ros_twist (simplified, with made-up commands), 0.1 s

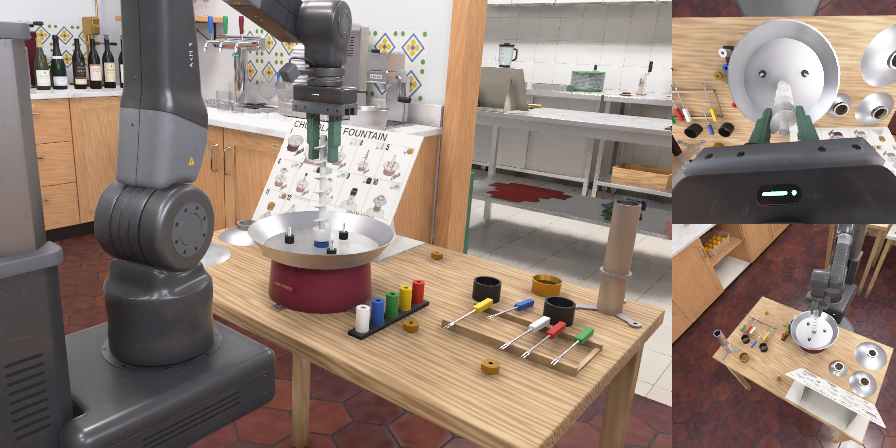R 426 32 1028, 0 0 -100, -8 100 0, 33. Base. Camera -366 -697 1219, 72 63 -29, 67 -75 3

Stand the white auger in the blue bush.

twist: {linear: {x: -0.008, y: -0.005, z: -0.014}, angular: {x: 0.00, y: 0.00, z: 0.00}}
gripper: {position: 0.000}
cmd_vel: {linear: {x: 0.000, y: 0.000}, angular: {z: 0.00}}
